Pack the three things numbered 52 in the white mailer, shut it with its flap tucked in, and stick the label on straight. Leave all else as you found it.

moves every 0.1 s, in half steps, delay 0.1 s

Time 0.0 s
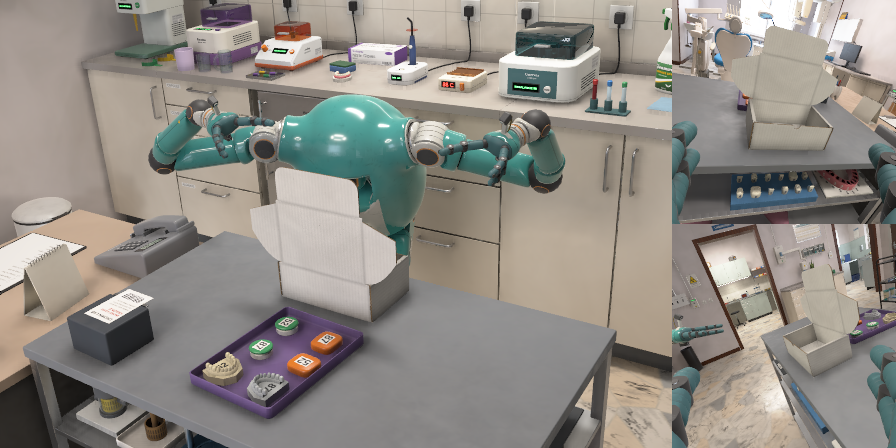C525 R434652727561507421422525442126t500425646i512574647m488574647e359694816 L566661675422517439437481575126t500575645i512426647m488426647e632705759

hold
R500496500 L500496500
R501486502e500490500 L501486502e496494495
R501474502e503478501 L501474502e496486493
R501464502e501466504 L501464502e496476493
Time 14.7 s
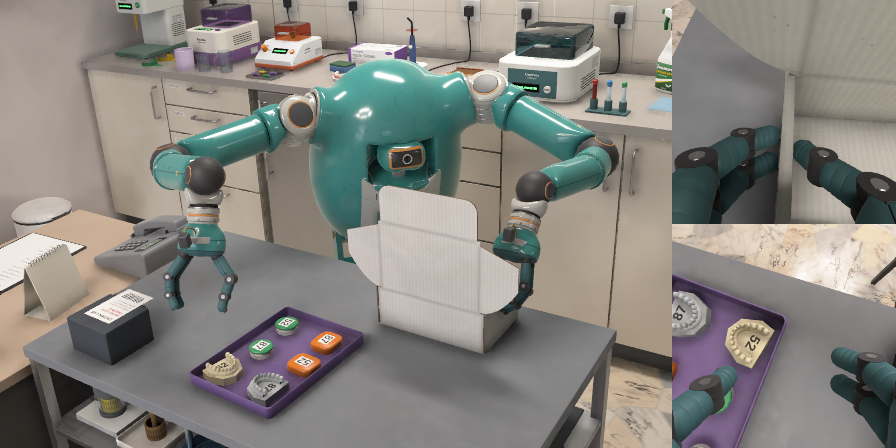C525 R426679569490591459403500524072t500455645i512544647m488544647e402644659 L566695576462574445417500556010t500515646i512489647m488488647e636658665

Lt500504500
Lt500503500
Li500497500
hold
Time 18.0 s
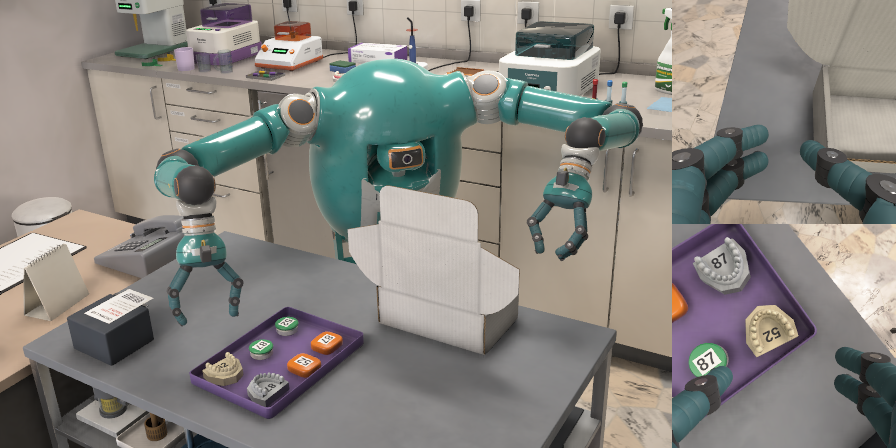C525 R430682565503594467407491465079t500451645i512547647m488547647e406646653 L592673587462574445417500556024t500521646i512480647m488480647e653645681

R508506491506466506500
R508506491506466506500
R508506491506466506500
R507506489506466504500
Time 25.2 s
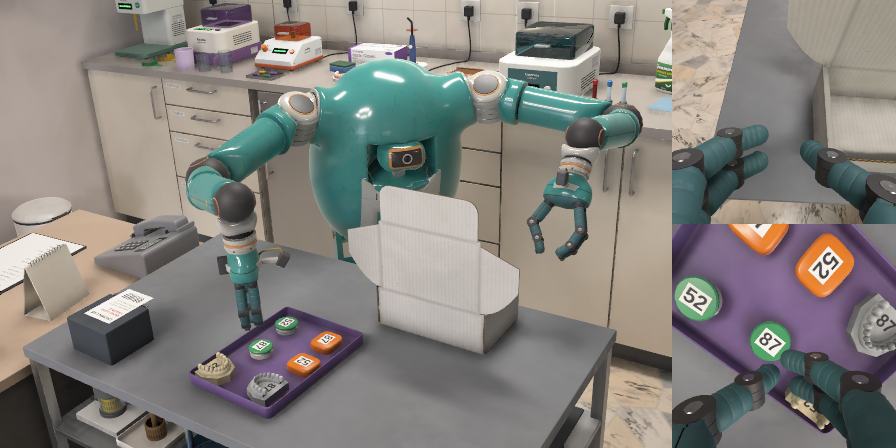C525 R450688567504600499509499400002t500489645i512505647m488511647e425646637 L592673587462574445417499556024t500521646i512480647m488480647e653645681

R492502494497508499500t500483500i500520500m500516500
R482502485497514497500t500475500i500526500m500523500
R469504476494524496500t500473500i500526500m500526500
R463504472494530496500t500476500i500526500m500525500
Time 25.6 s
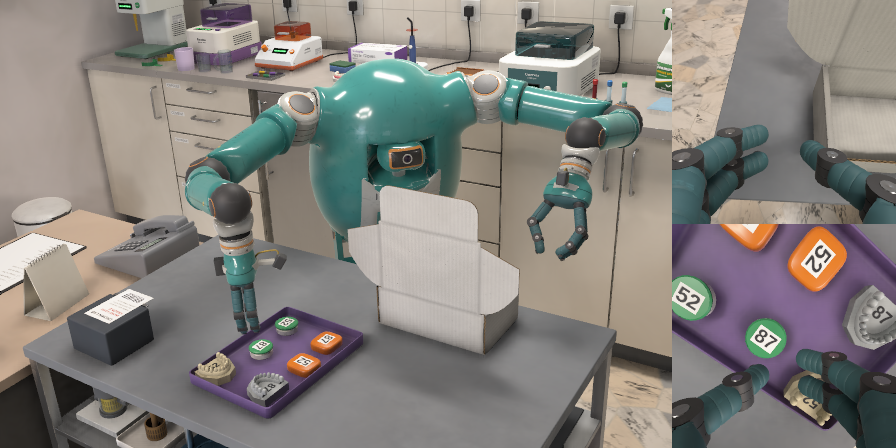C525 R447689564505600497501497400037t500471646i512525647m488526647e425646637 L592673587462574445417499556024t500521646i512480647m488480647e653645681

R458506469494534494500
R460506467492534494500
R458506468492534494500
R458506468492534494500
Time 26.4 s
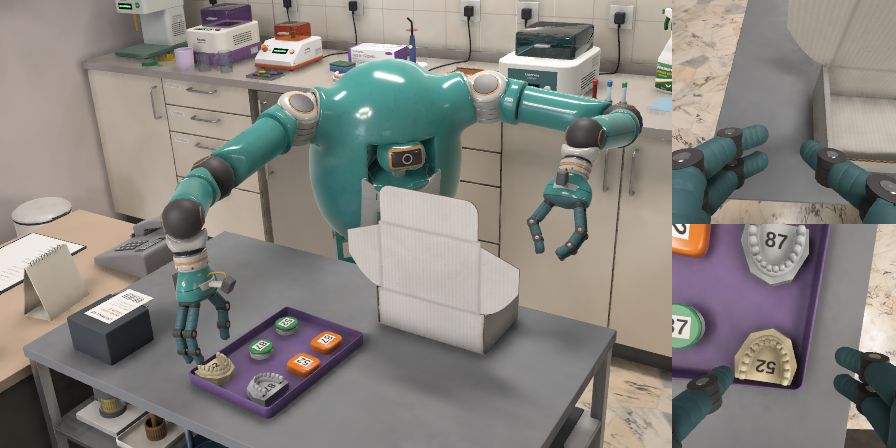C525 R431691551510598484453490412078t500452646i512547647m488547647e428645635 L592673587462574445417500556024t500521646i512480647m488480647e653645681

R470512478495524497500
R480514485495516497500
R491514492
R497510497
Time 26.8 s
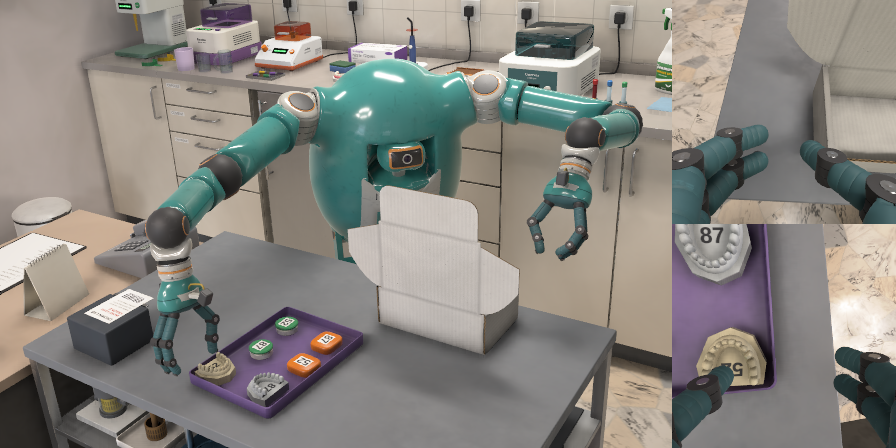C525 R424694546509597478437489423078t500452646i512547647m488547647e432643632 L592673587462574445417500556024t500521646i512480647m488480647e653645681

hold
hold
hold
hold
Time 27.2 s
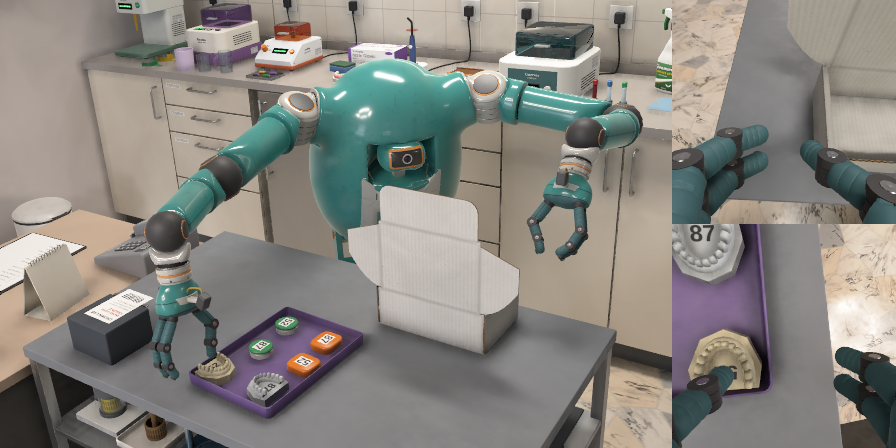C525 R424695546509597477437488423078t500452646i512547647m488547647e432644632 L592673587462574445417499556024t500521646i512480647m488480647e653645681

R501502502
R503506503500502500500
R504510505
R501510504
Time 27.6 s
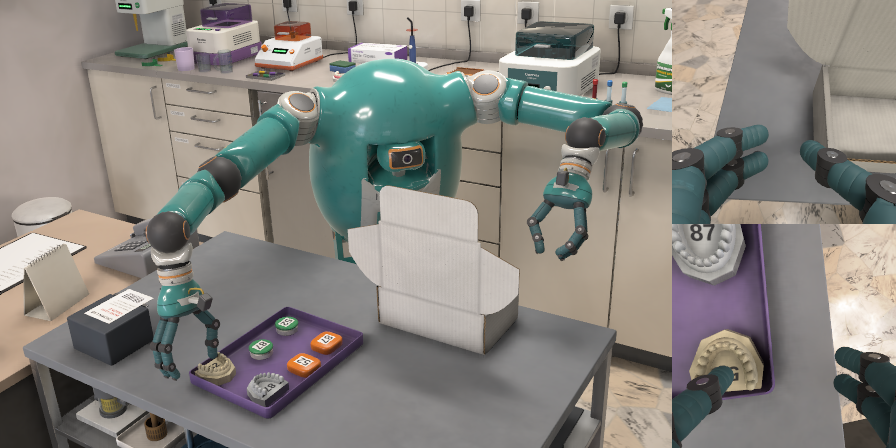C525 R424696546509597477436488424078t500452646i512547647m488547647e431645633 L592673587462574445417499556024t500521646i512480647m488480647e653645681

R501510502
R502512499
R502512499
R500510500
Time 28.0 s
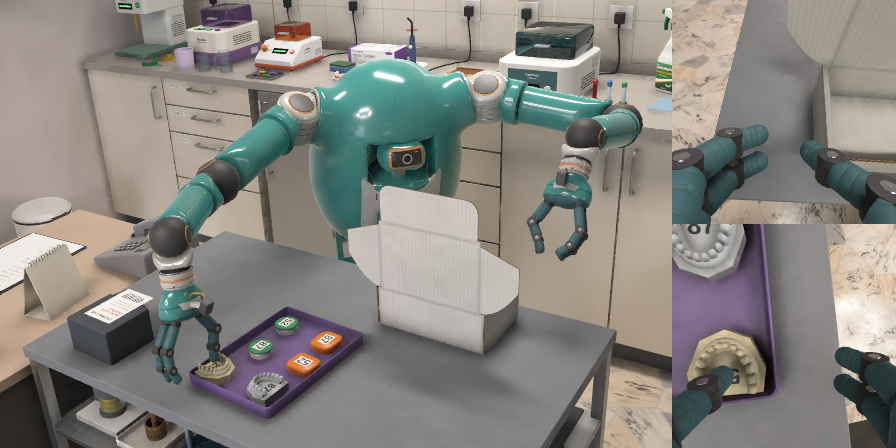C525 R425698546509597477436488424078t500452646i512547647m488547647e430647634 L592673587462574445417499556024t500521646i512480647m488480647e653645681

R500512500
R500512500
R500510500
R500508500
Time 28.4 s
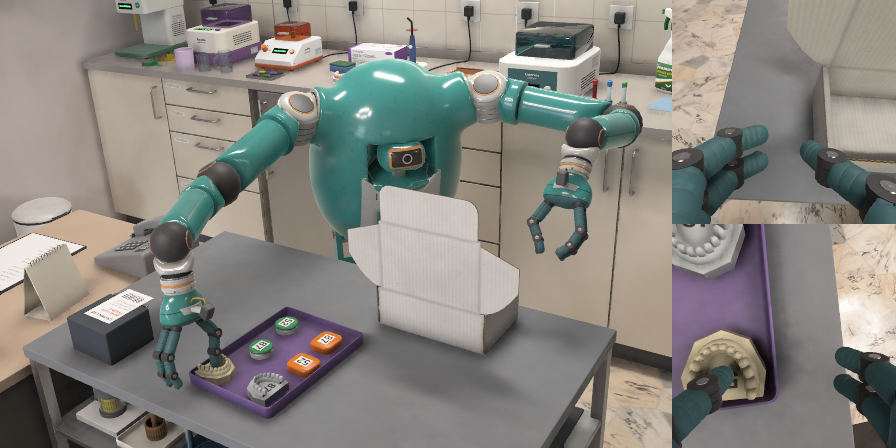C525 R425701546509597477436488424078t500452646i512547647m488547647e430648634 L592673587462574445417499556024t500521646i512480647m488480647e653645681

R500510500
R500512500
R500500500
hold
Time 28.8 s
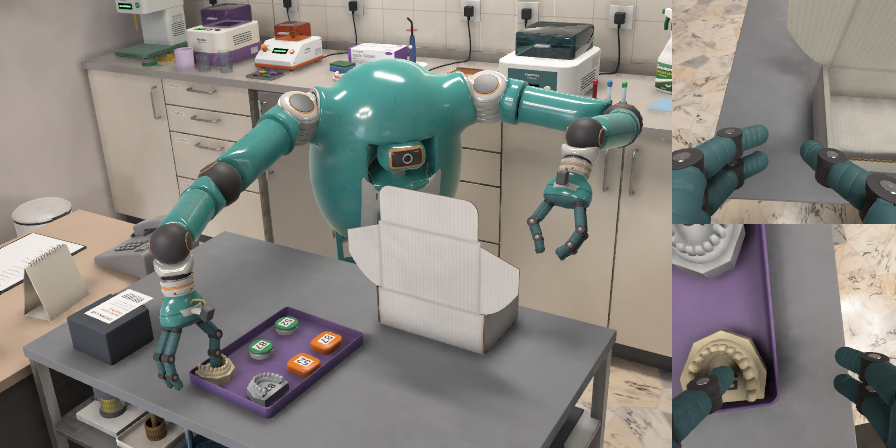C525 R425701547509597478436488424077t500453646i512547647m488547647e431648633 L592673587462574445417500556024t500521646i512480647m488480647e653645681

Rt500499500
hold
hold
hold
R503500501501500502500
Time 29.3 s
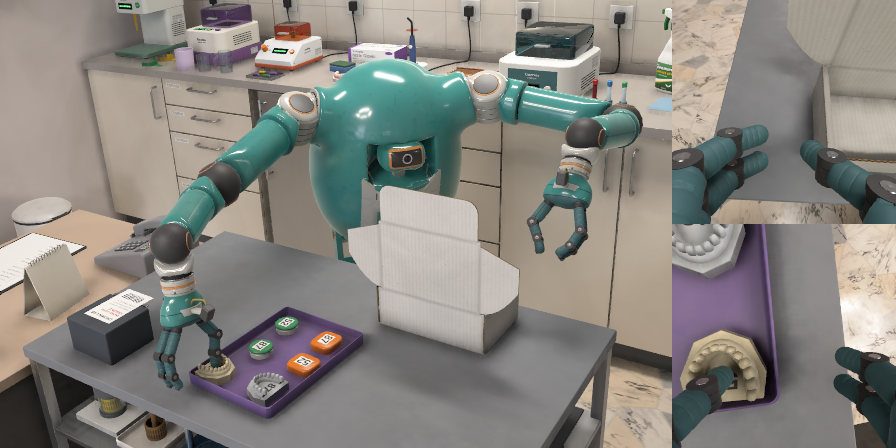C525 R425701547509597477436488424078t500452646i512547647m488547647e431648634 L592673587462574445417499556024t500521646i512480647m488480647e653645681

R506498504
R508498506
R511498507
R513500508
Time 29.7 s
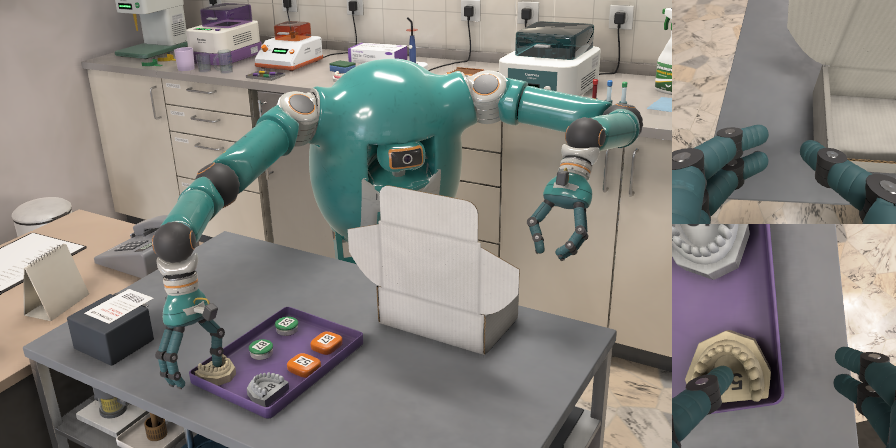C525 R426701547508597478436488424078t500452646i512547647m488547647e428649635 L592673587462574445417499556024t500521646i512480647m488480647e653645681

R514500510
R514500510
R514500510
R511502509
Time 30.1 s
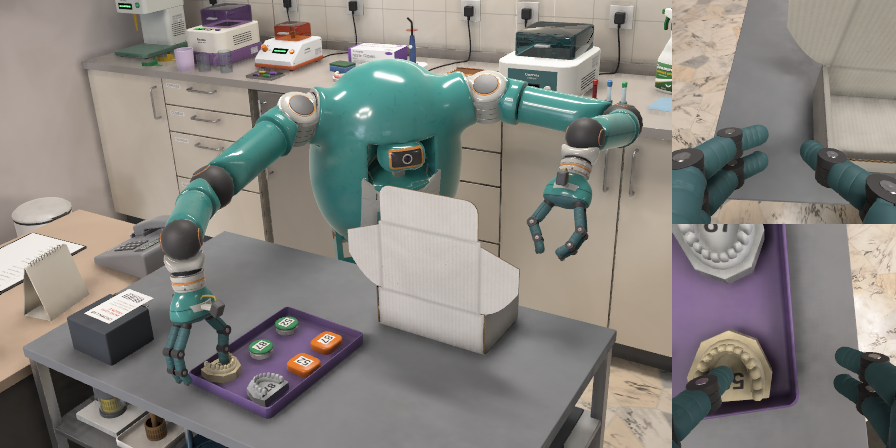C525 R429701549507597478436487424078t500452646i512547647m488547647e425651637 L592673587462574445417499556024t500521646i512480647m488480647e653645681

R506500506
R503500503
hold
hold
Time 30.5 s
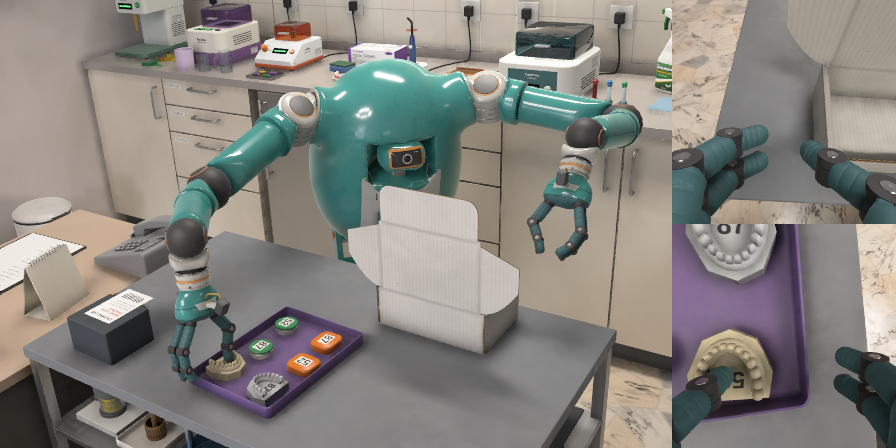C525 R430701551508597478436488424078t500452646i512547647m488547647e424652638 L592673587462574445417499556024t500521646i512480647m488480647e653645681

R499490498
R499478498501498497500
R504472505501500497500
R509474514503504497500
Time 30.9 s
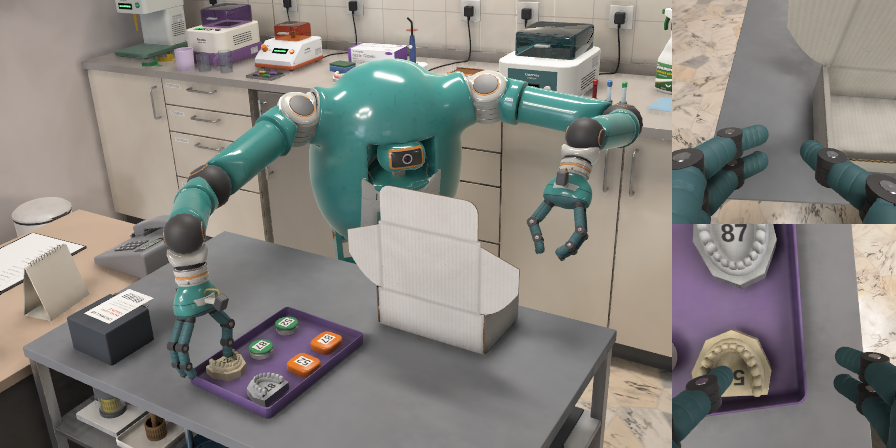C525 R431697551509597478436489424078t500452646i512547647m488547647e424650638 L592673587462574445417499556024t500521646i512480647m488480647e653645681

R516484530508508498500
R524496541511510496500
R525502538511508496500
R518500528508506498500
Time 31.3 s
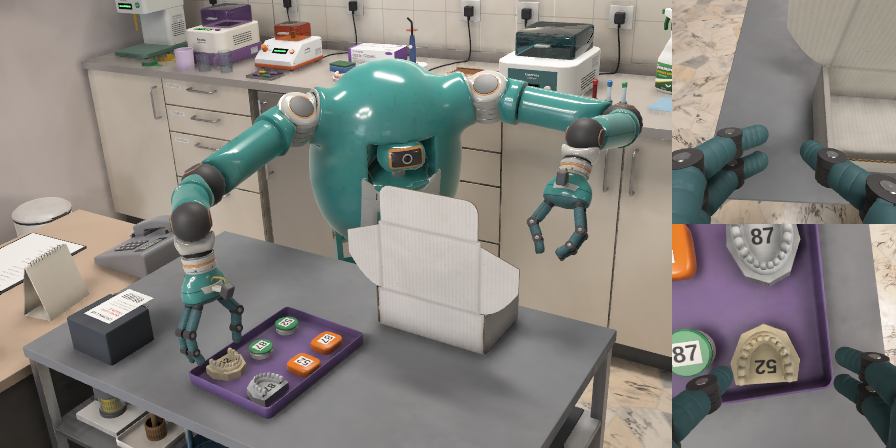C525 R434695557510598483432494427078t500452646i512547647m488547647e421650640 L592673587462574445417499556024t500521646i512480647m488480647e653645681

R509500514
hold
hold
hold
R500504500502498499500t500502500i500498500m500498500
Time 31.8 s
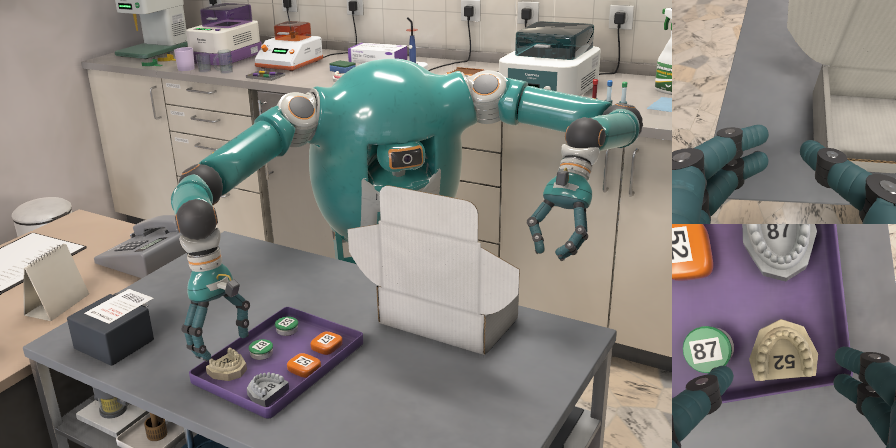C525 R436695560510598485431497428078t500452646i512547647m488547647e420651641 L592673587462574445417499556024t500521646i512480647m488480647e653645681

R500508500502494499500t500504500m500497500
R499514503499490498500t500502500m500498500
R499520503499490498500t500505500i500497500m500497500
R498526501500492500500t500498500i500500499m500500499
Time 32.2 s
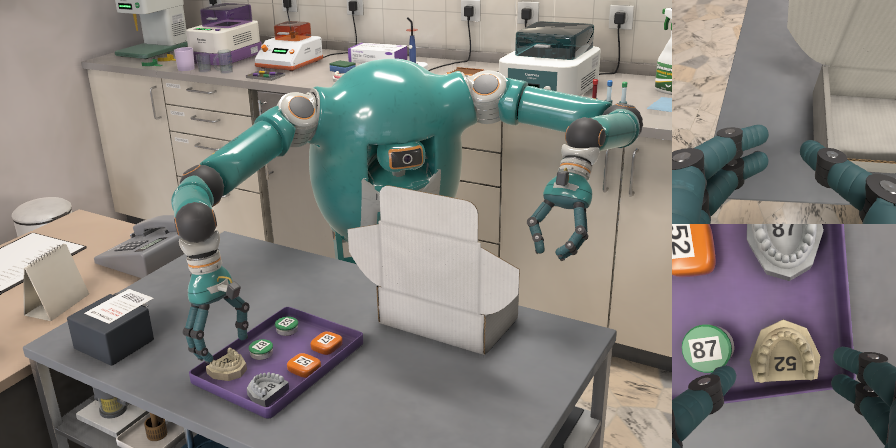C525 R436697560512598486434498425074t500454646i512546647m488545647e420653642 L592673587462574445417499556024t500521646i512480647m488480647e653645681

R500530500t500504500i500496500m500496500
R500532500t500498500i500501500m500501500
R500528500i500501500
R500518500
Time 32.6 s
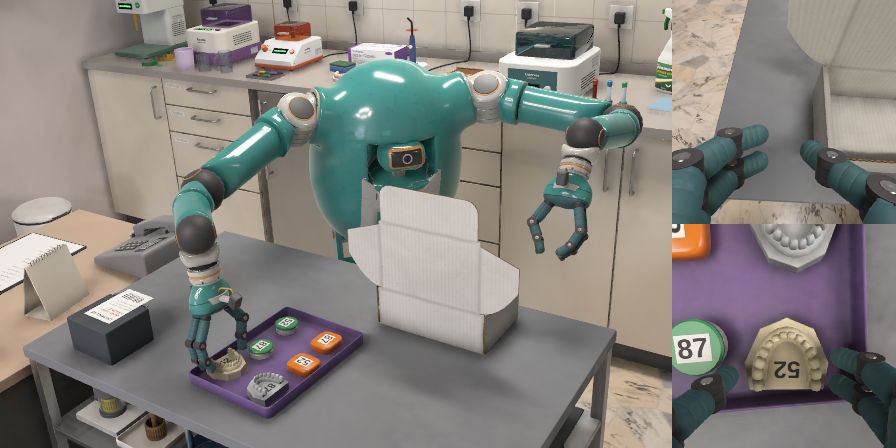C525 R436703560512598487436498423070t500456646i512543647m488543647e420655642 L592673587462574445417499556024t500521646i512480647m488480647e653645681

R500512500
hold
hold
R500500500t500504500i500496500m500496500
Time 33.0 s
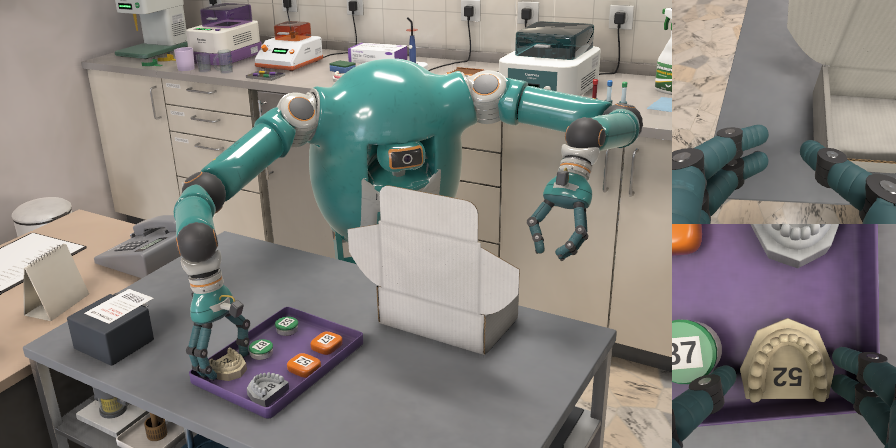C525 R436706560512598487436498423073t500454646i512545647m488544647e420656642 L592673587462574445417499556024t500521646i512480647m488480647e653645681

Rt500505500i500495500m500495500
Ri500495500m500495500
Rt500505500i500495500m500495500
Rt500505500i500495500m500495500
Rt500501500i500499500m500499500
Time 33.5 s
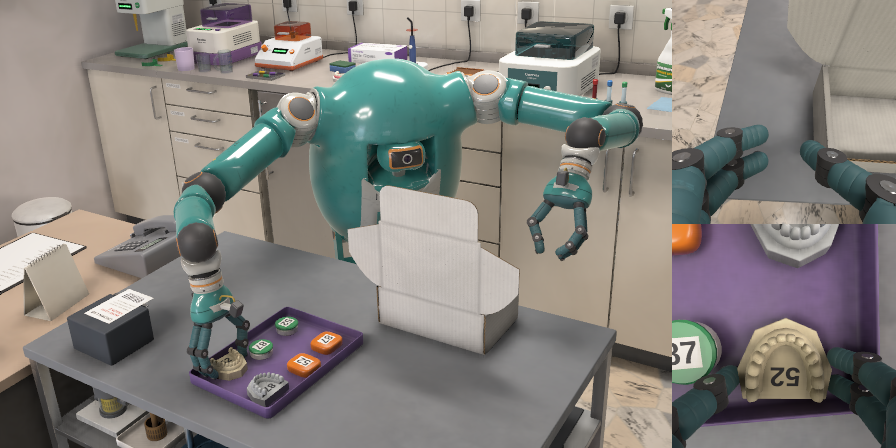C525 R436706560512598487436497423064t500458646i512540647m488540647e420656642 L592673587462574445417499556024t500521646i512480647m488480647e653645681

Rt500506499i500496499m500496499
Rt500513498i500491499m500491499
Rt500517497i500488498m500488498
hold
Rt500517497i500486498m500486498
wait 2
R500486500
R501470502
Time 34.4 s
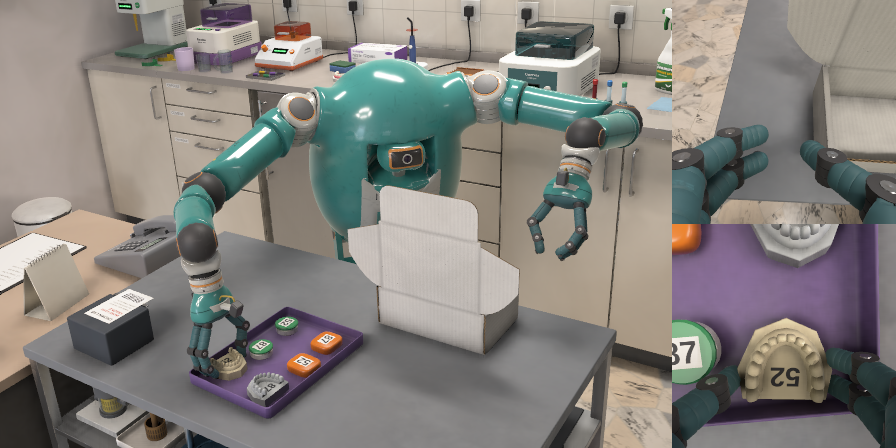C525 R436706560512598487436498423061t500460645i512539646m488539646e420656642 L592673587462574445417499556024t500521646i512480647m488480647e653645681

R504450507
R514440517
R530442534499502498500e471480520
R543454555499504496500
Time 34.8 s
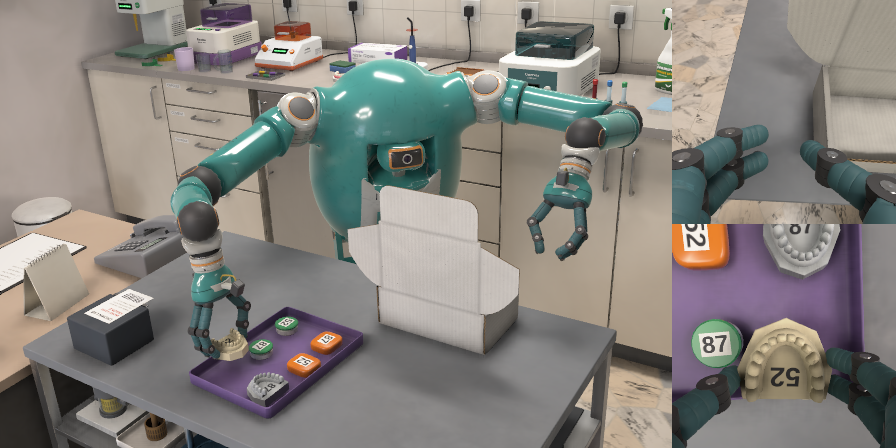C525 R438695563512598486436497423061t500460645i512539646m488539646e419653643 L592673587462574445417499556024t500521646i512480647m488480647e653645681

R555466570499504496500
R562472579498504494500
R567476581500504494500
R567478581500504494500
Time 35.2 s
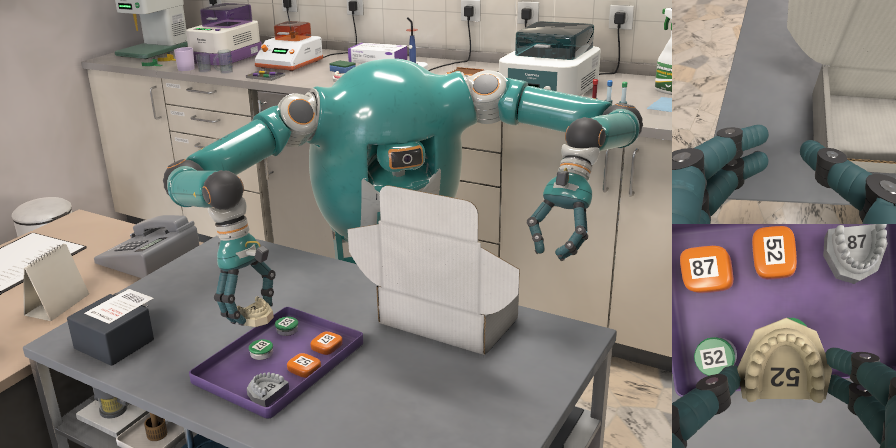C525 R450687578514598484434497425061t500460645i512539646m488539646e410651650 L592673587462574445417499556024t500521646i512480647m488480647e653645681

R569480581498504494500
R569480581
R570480580499502496500
R570482580498502494500
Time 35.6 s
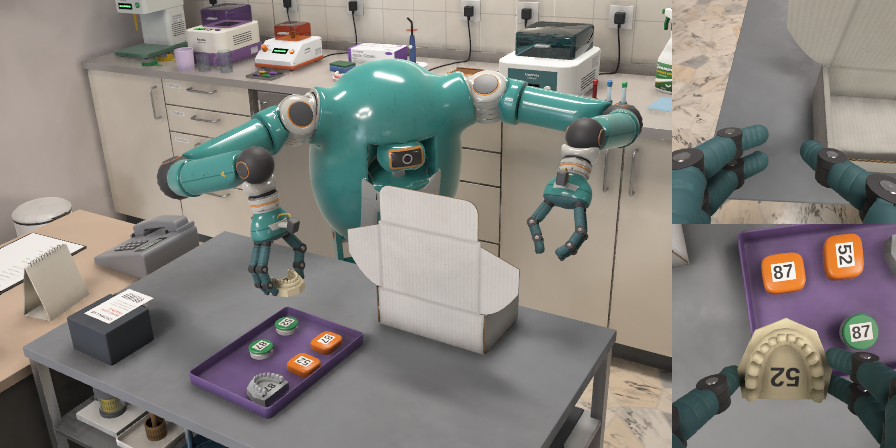C525 R465683596516597482432498427061t500460645i512539646m488539646e405651655 L592673587462574445417499556024t500521646i512480647m488480647e653645681

R570482580496502495500
R572480578496504495500
R573478575498506494500
R573480569500508494500
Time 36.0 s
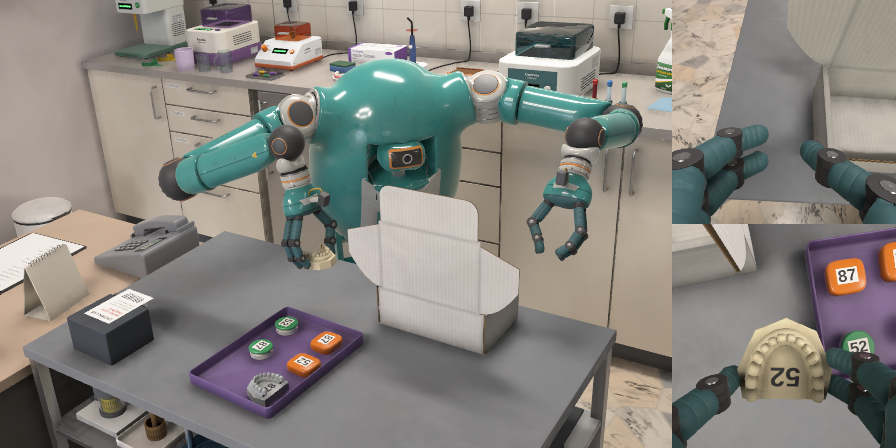C525 R481679613518596478430497429061t500460645i512539646m488539646e406651654 L592673587462574445417499556024t500521646i512480647m488480647e653645681

R580482552500510494500e546490449
R588484530500512494500e562482438
R597486513502514493500e579480432
R602490498503514495500e591482432
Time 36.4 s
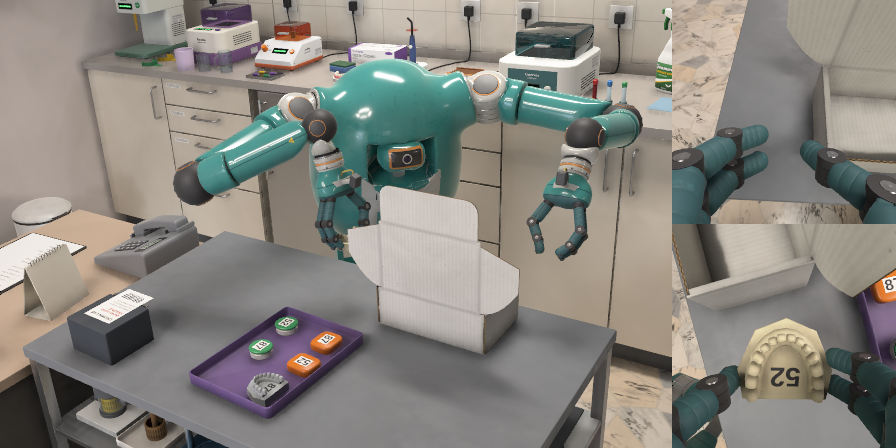C525 R499675623521595476424500435061t500460645i512539646m488539646e417650644 L592673587462575445417500556024t500521646i512480647m488480647e653645681

R604490489503514495500e602490437
R601492480505514496500e599484449
R593496463506512498500e588476461
R586498447504510499500e583480471
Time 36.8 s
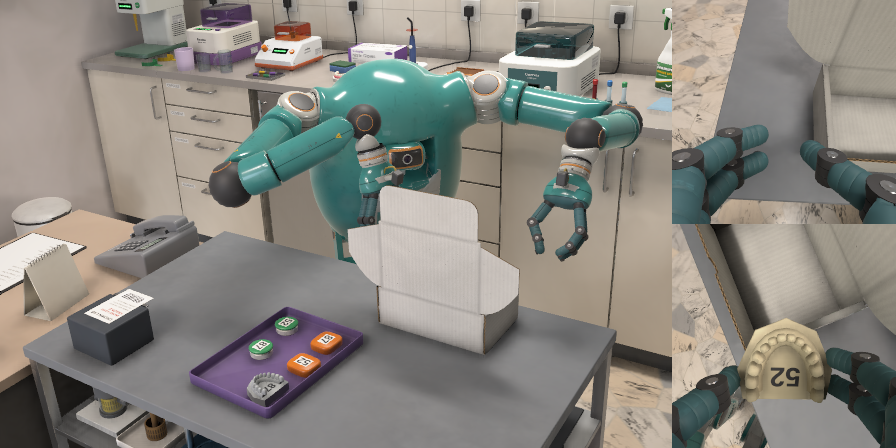C525 R522673619520595477418504444061t500460645i512539646m488539646e438647630 L592673587462575445417500556024t500521646i512480647m488480647e653645681

R577508433503508501500e579494478
R572512424504506505500e580496482
R568514419504502507500e582492486
R567518417505498509500e585490491
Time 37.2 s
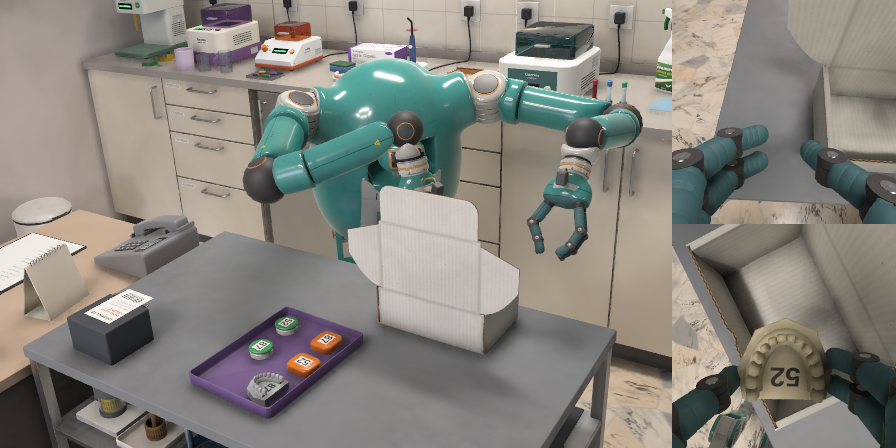C525 R539675604516597480414503449061t500460645i512539646m488539646e456644624 L592673587462575445417500556024t500521646i512480647m488480647e653644681

R564518418503494510500e589486496
R558520426501494510500e589484502
R543516444501494508500
R528510463502496506500
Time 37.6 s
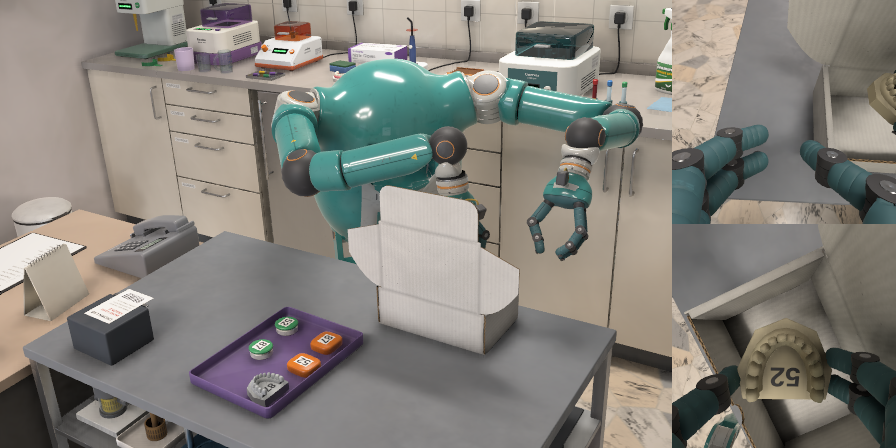C525 R553679587509598484416498445061t500460645i512539646m488539646e480639624 L592673587462574445417500556024t500521646i512480647m488480647e653644681

R511506482501498502500
hold
hold
R500500500
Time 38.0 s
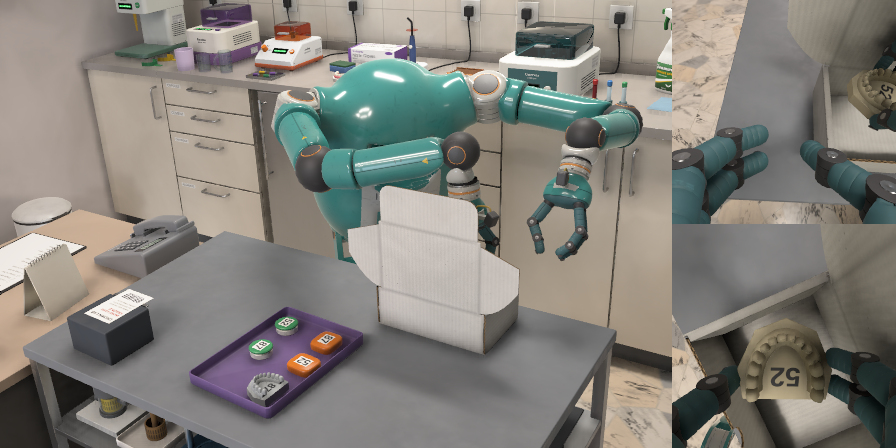C525 R554680585508598484417497445061t500460645i512539646m488539646e483639624 L592673587462574445417499556024t500521646i512480647m488480647e653645681

R502502499
R502514499
R499530498500502500500
R499552498
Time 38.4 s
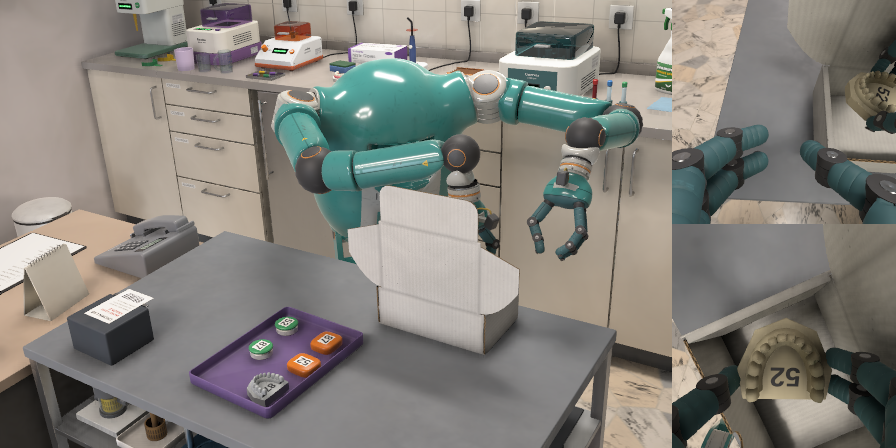C525 R554682585508598484417498445061t500460645i512539646m488539646e483640624 L592673587462574445417499556024t500521646i512480647m488480647e653645681

R500568500498502501500
R501578502
R500574500
R500558500
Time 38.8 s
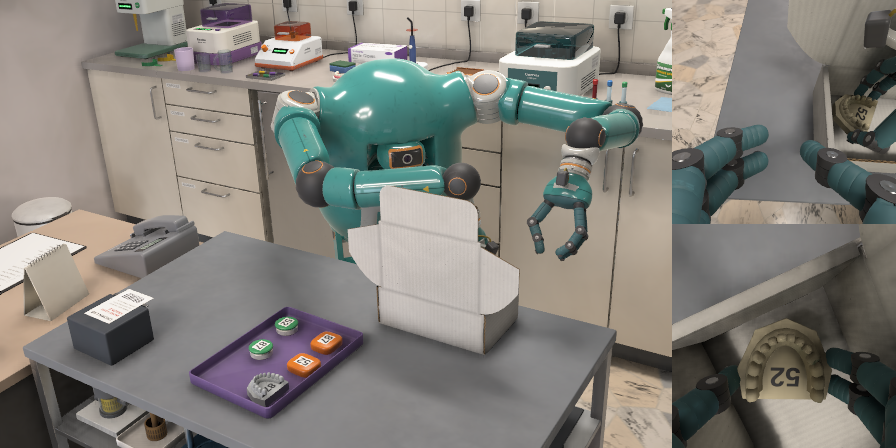C525 R555697585507598483416497446061t500460645i512539646m488539646e483648625 L592673587462574445417499556024t500521646i512480647m488480647e653645681

R500540500
R500526500e498508501
R500516500t500513498i500490499m500490499e497502499
Rt500504500i500497500m500497500
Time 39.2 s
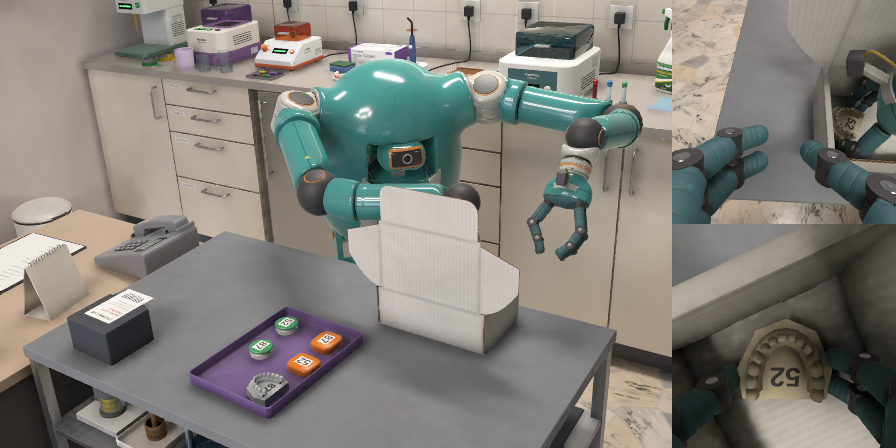C525 R555706584507598483416497446061t500460645i512539646m488539646e483653626 L592673587462574445417499556024t500521646i512480647m488480647e653645681

R500500500t500499500i500501500m500501500
Rt500498500i500502500m500502500
Rt500497500i500503500m500503500
Rt500496500i500504500m500504500
hold
Rt500498500i500502500
hold
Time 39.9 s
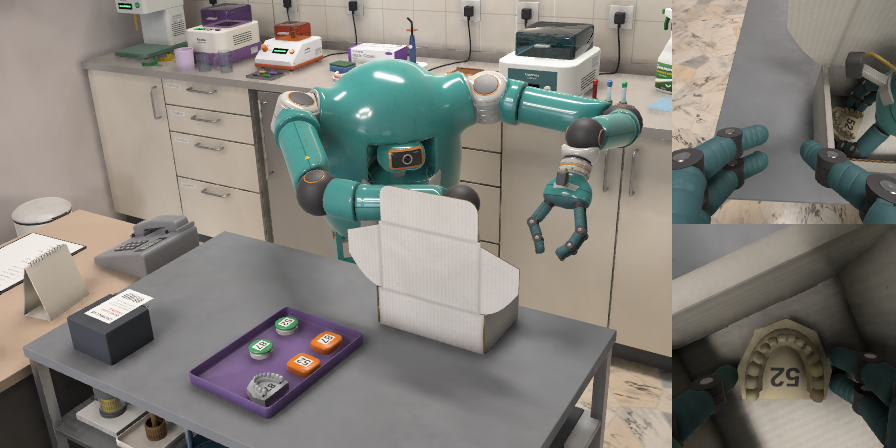C525 R554706584507598483416497446072t500455645i512544646m488544646e483653626 L592673587462574445417499556024t500521646i512480647m488480647e653645681

hold
R500484500
R500464500
R499436498
R498416501t500504500i500496500m500496500
